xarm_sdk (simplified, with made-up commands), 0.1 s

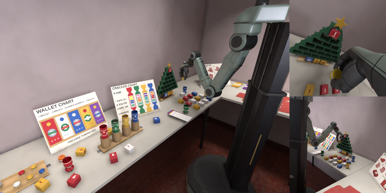R 388 -403 266, 0 0 -100, 49 -87 0, 31, tips 20 29 149, 31 78 150, 8 79 150, -13 52 68. Base. Camera 469 1077 727, 19 -89 -42, -98 -20 -2
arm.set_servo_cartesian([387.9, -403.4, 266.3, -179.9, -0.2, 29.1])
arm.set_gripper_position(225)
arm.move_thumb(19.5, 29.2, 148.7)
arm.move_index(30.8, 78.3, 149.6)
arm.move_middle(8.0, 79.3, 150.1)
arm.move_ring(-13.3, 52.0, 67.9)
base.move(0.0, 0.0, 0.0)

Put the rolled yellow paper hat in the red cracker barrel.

arm.set_servo_cartesian([388.3, -403.5, 266.1, -179.9, -0.2, 29.1])
arm.set_gripper_position(119)
arm.move_thumb(19.6, 39.4, 146.7)
arm.move_index(30.2, 74.3, 148.7)
arm.move_middle(7.9, 73.4, 148.1)
base.move(-5.4, -0.3, 5.5)
